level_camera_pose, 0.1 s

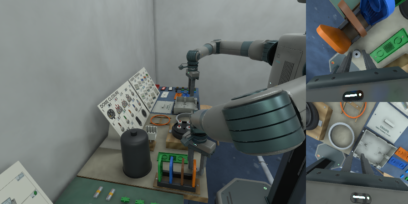R 251 433 1070, 0 100 0, -13 0 99, 30. L 169 582 538, 0 100 0, -72 0 70, 43. Base. Camera 601, -2 41 91, 100 4 0
R563608518500600500487500599030 L542646384500600500428500570043 B500500500

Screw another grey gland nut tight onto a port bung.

L542645384500600500428500570018
